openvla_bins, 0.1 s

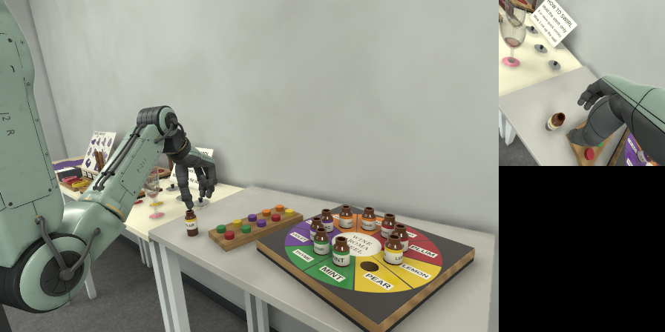R -148 89 786, 11 96 26, 39 -28 87, 58, tips 20 17 149, 30 95 150, 8 95 150, -13 49 80. Base. Camera 384, -8 -97 -24

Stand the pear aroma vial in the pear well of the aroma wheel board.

121 132 130 127 127 129 129 128 128 128 128 128 128 128 128 128 128 128 128 128 128 128
